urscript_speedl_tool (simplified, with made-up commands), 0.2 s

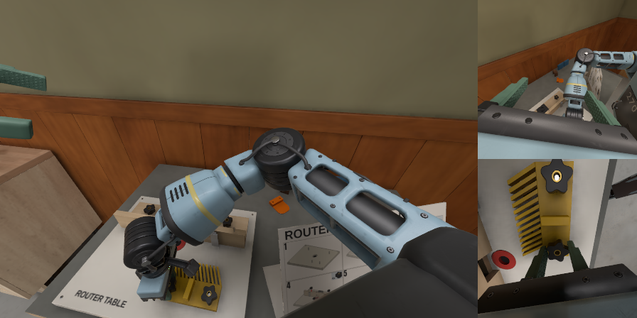R -182 535 188, 0 100 0, 5 0 -100, 39. L -262 66 219, 74 40 53, 49 21 -84, 110. Base. Camera 592, 0 57 82, 100 0 0

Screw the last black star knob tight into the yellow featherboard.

right: speedl(in_tool([0.000, 0.000, 0.000, 0.01, 0.00, 2.22]), a=5)
right: rq_move(176)
left: speedl(in_tool([0.000, 0.000, 0.000, 0.00, 0.00, 0.00]), a=5)
left: rq_move(0)
set_base([0.000, 0.000, 0.00])
